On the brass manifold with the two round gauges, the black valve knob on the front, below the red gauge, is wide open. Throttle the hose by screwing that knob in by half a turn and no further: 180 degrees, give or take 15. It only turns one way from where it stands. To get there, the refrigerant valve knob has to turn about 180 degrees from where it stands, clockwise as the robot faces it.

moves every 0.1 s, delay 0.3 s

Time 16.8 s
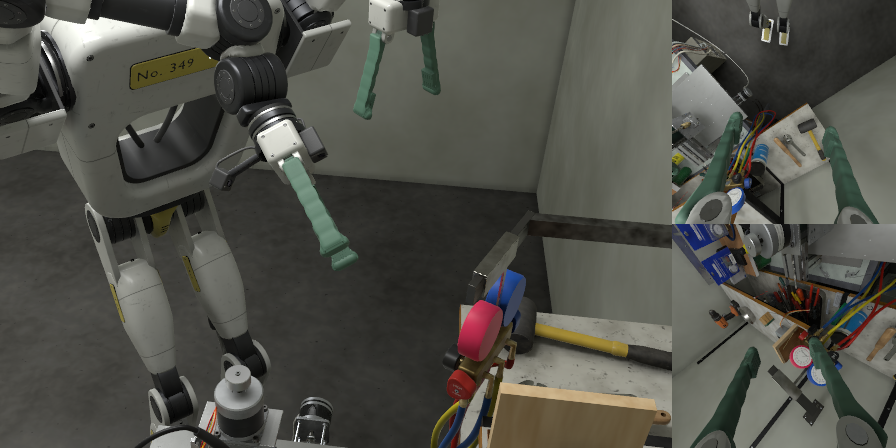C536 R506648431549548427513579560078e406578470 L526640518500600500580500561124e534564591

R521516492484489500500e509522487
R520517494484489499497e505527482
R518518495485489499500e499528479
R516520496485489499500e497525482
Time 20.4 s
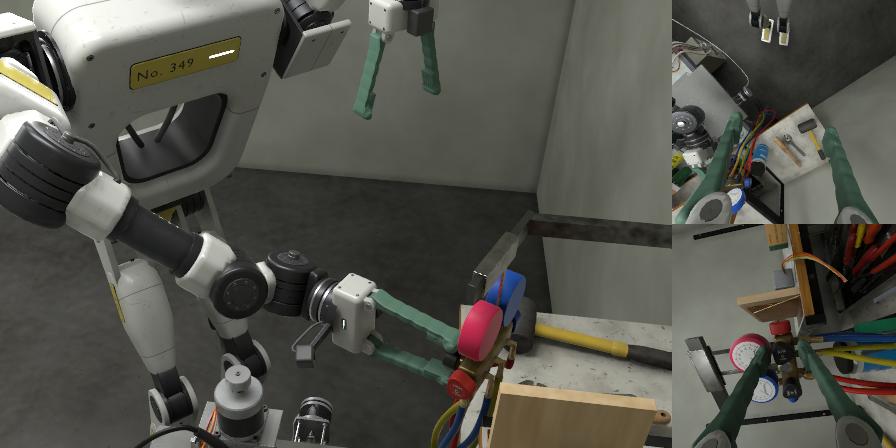C536 R540678420583500444500600500032e414629448 L526640518500600500580500561124e534564591

hold
hold
R500500500506500496500e493511495
R500500500514500491500e487522491
R500499501525499484500
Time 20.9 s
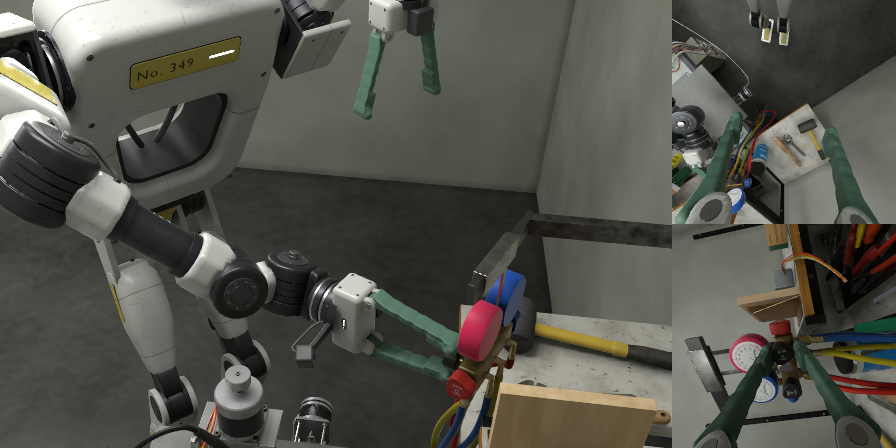C536 R540678420583500444500600500031e414629448 L526640518500600500580500561124e534564591

R500499501534499478500
R501499501540500474500e485537493
R501499500542500472500
R501499500542500472500e488537498
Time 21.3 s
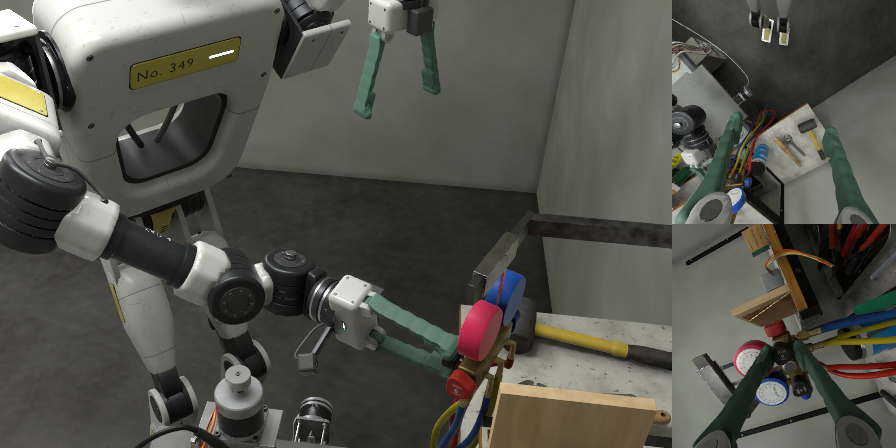C536 R540678420583500445521592533031e407641444 L526640518500600500580500561124e534564591

R500499500542500472500
R500498500543500471500e490535503
R499498500543500471500
R499498500542500471500e493534507
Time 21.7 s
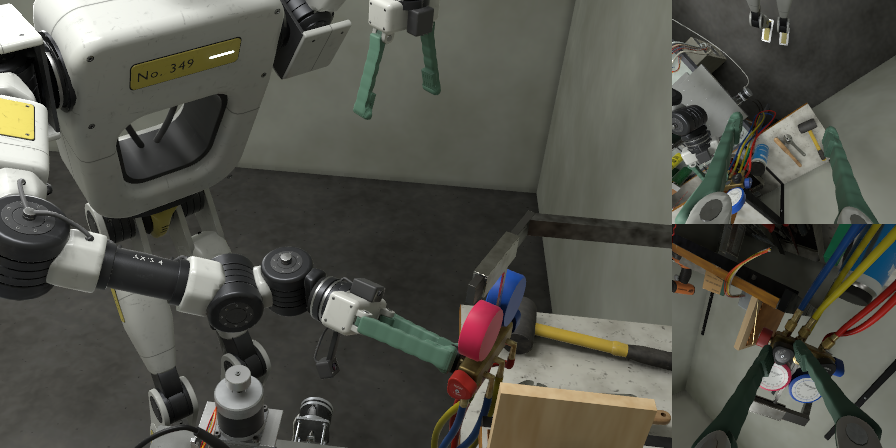C536 R540678420583501444550541576031e402657443 L526640518500600500580500561124e534564591

R499499500542500471500
R499499499542500471500e496534511
R499499499543500472500
R499499499543500472500e498533514
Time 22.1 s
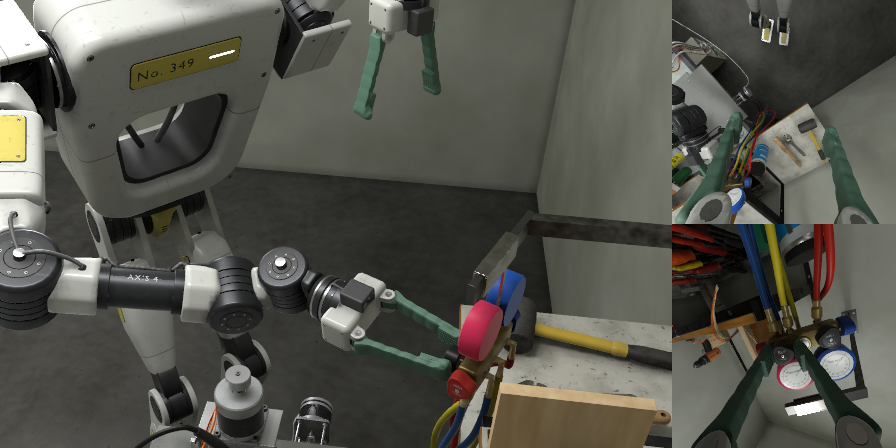C536 R540677420583500445552467579031e399672446 L526640518500600500580500561124e534564591

R499499499542500472500
R499500499538501474500e502528516
R499500499532501478500
R499500499523501484500
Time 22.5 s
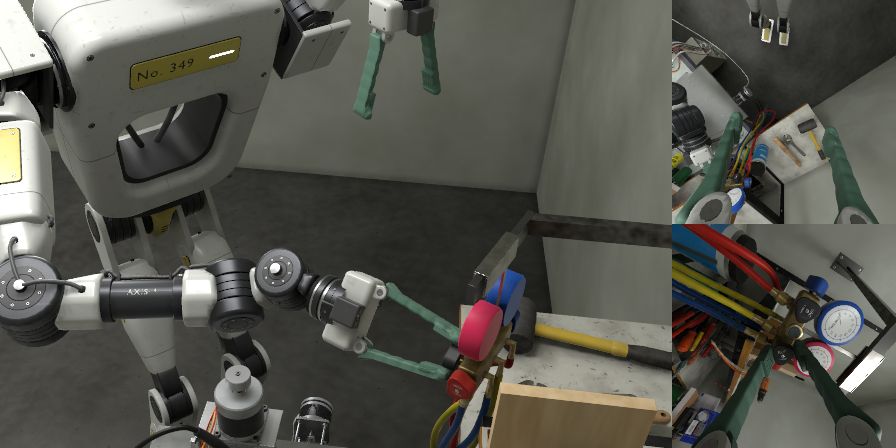C536 R540677420584501445526411538031e398686452 L526640518500600500580500561124e534564591

R499500499514500490500
R499500500506500495500
R499500500502500498500
hold
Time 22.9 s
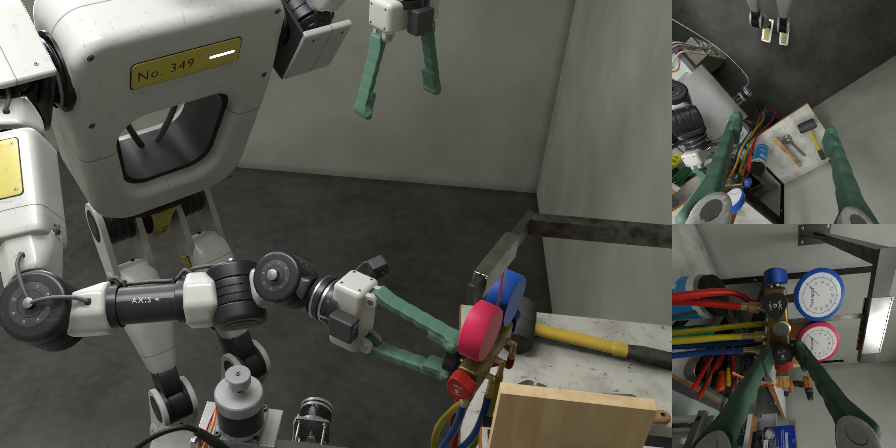C536 R540677420583501445503400503031e399694457 L526640518500600500580500561124e534564591

hold
R500500500499500500523
hold
hold
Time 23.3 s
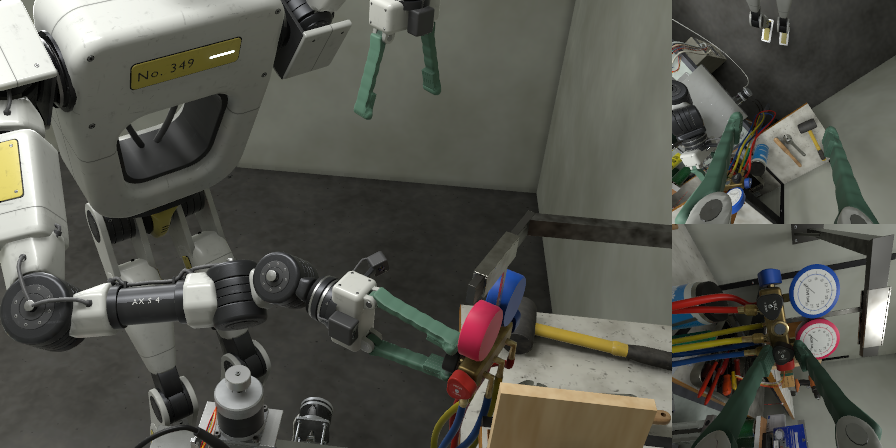C536 R540677420584501445501400500031e399695457 L526640518500600500580500561124e534564591

hold
R499500501
R495500504e495499498
R488500508500500500540e489501497
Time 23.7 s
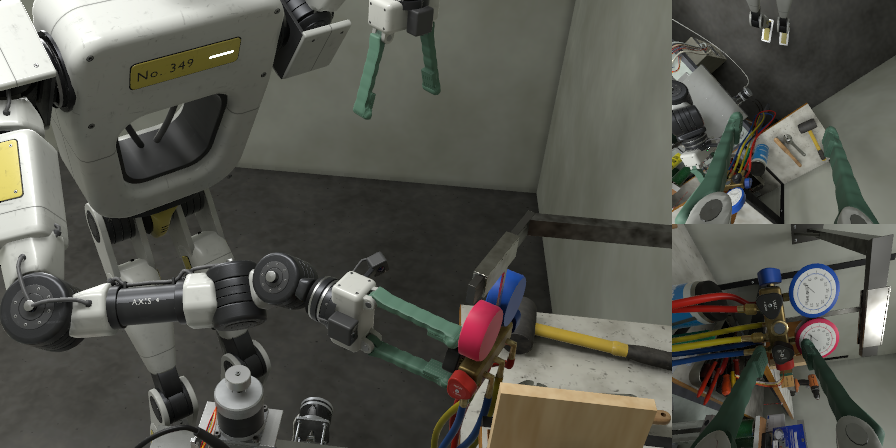C536 R540677420583500445501400501054e399695457 L526640518500600500580500561124e534564591

R477500515500500500540e481506497
R469501521500500500540e474509498
R465500523499500500540e471509498
R466499522499500500540e473508499
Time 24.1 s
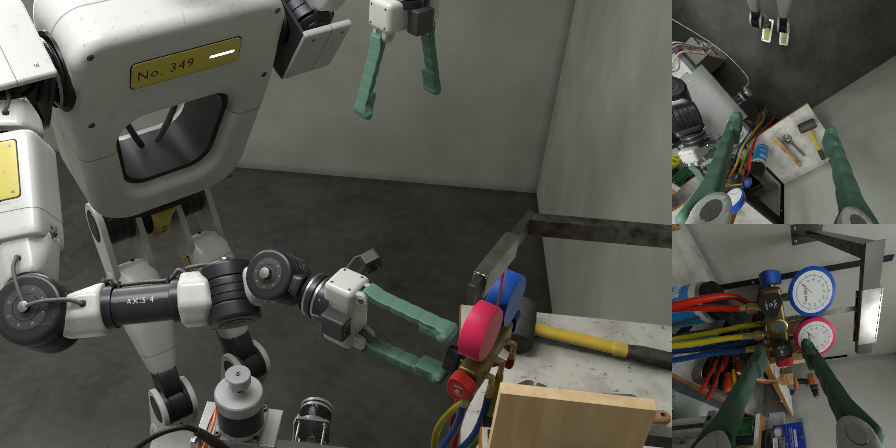C536 R535677423583500445501400501055e394696456 L526640518500600500580500561124e534564591

R473500517500500500540e480507500
R483499511500500499531e488504501
R493500506
hold
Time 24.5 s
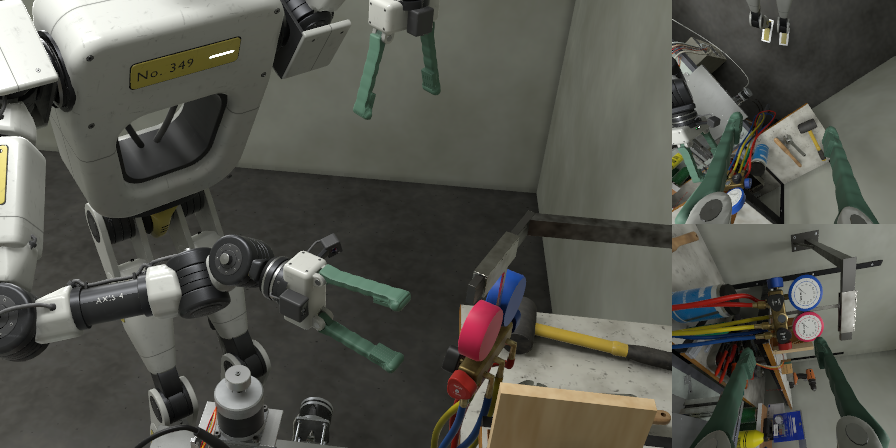C536 R521677432583500445501400501107e383699456 L526640518500600500580500561124e534564591

hold
hold
hold
hold
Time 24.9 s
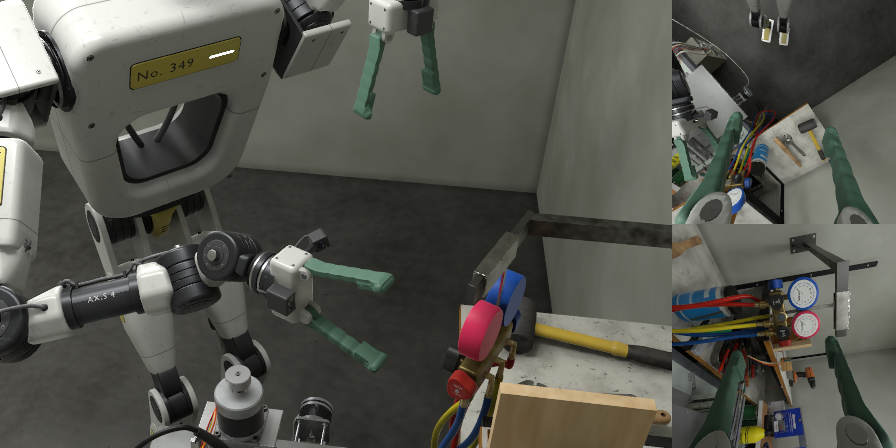C536 R519677434584500445501400501124e381700456 L526640518500600500580500561124e534564591

hold
R500500500
hold
hold
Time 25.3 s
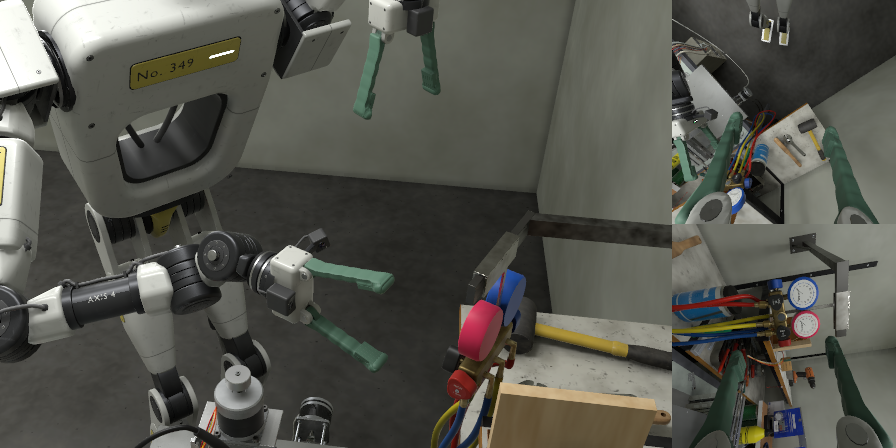C536 R519677434584500445500400501124e381700456 L526640518500600500580500561124e534564591

hold
hold
hold
hold
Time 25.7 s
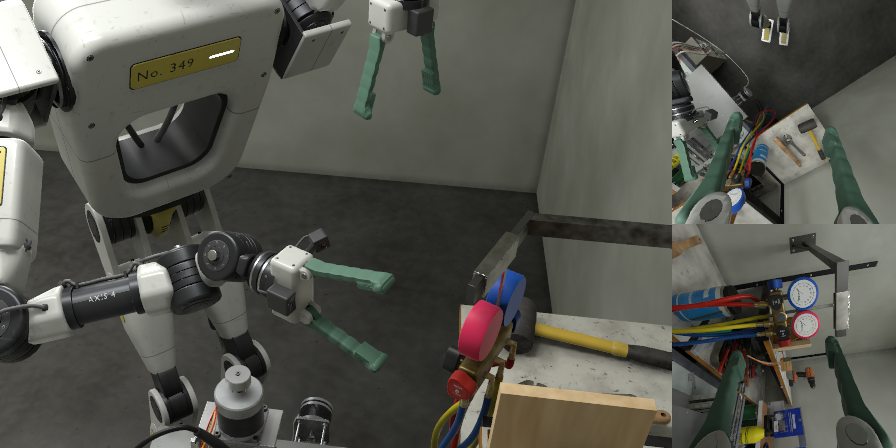C536 R519677434584500445500400501124e381700456 L526640518500600500580500561124e534564591

done
